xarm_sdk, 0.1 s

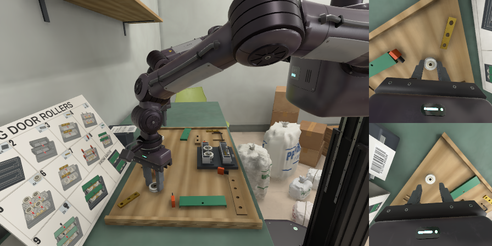R 637 -170 903, 0 0 -100, -70 -71 0, 45. L 592 169 850, 0 0 -100, 87 -50 0, 34. Base. Camera 459 624 1221, 7 -93 -36, -100 -7 -4
right.set_servo_cartesian([636.9, -169.7, 902.6, -179.9, 0.1, -44.6])
right.set_gripper_position(347)
left.set_servo_cartesian([592.5, 169.1, 849.6, 180.0, 0.0, 60.1])
left.set_gripper_position(260)
base.move(0.0, 0.0, 0.0)

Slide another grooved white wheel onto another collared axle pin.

right.set_servo_cartesian([637.0, -169.9, 902.6, -179.9, 0.1, -44.6])
left.set_servo_cartesian([592.8, 169.4, 854.2, 180.1, -0.1, 60.1])
left.set_gripper_position(1)
